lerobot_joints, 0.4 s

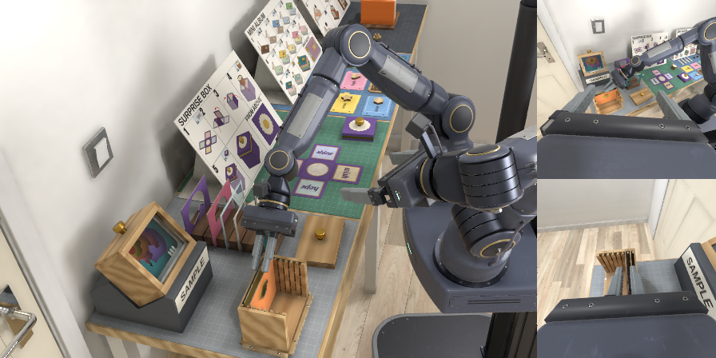R joints -26 55 10 84 42 17 96, 518 226 164, 23 77 -59, 96 -28 0, 12. L joints 11 -25 -22 95 36 89 100, 300 326 467, 60 -66 -46, -73 -69 4, 110. Torso joints 510. Base. Camera 392 1103 1072, 8 -79 -61, -100 -4 -9
{"right_j1.pos": -25.7, "right_j2.pos": 54.6, "right_j3.pos": 10.4, "right_j4.pos": 84.2, "right_j5.pos": 41.9, "right_j6.pos": 17.4, "right_j7.pos": 95.6, "right_grip.pos": 11, "left_j1.pos": 11.2, "left_j2.pos": -25.0, "left_j3.pos": -22.0, "left_j4.pos": 95.4, "left_j5.pos": 36.1, "left_j6.pos": 88.6, "left_j7.pos": 99.8, "left_grip.pos": 100, "t1.pos": 510.4, "forward.pos": 0.0, "left.pos": 0.0, "turn_left.pos": 0.0}

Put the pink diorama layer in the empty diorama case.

{"right_j1.pos": -16.8, "right_j2.pos": 50.0, "right_j3.pos": 10.7, "right_j4.pos": 85.4, "right_j5.pos": 41.0, "right_j6.pos": 24.5, "right_j7.pos": 90.8, "right_grip.pos": 18, "left_j1.pos": 11.2, "left_j2.pos": -24.9, "left_j3.pos": -22.1, "left_j4.pos": 95.3, "left_j5.pos": 36.1, "left_j6.pos": 88.6, "left_j7.pos": 99.7, "left_grip.pos": 100, "t1.pos": 510.4, "forward.pos": 0.1, "left.pos": 0.0, "turn_left.pos": 0.0}
